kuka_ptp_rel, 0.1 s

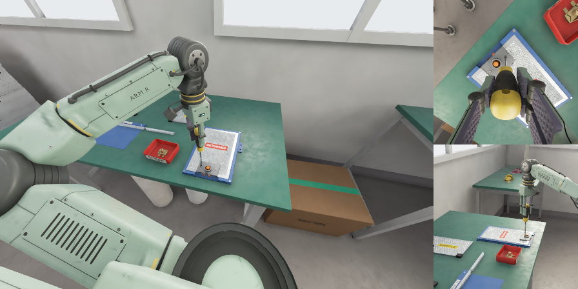R joints -89 106 65 119 -117 -103 8, 564 159 186, 1 0 -100, 70 71 0, 31. Torso joints 562. Base. Head 13 47. Camera 233 18 531, 67 16 -73, 23 -97 0

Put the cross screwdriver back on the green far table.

GRIP(21.6)
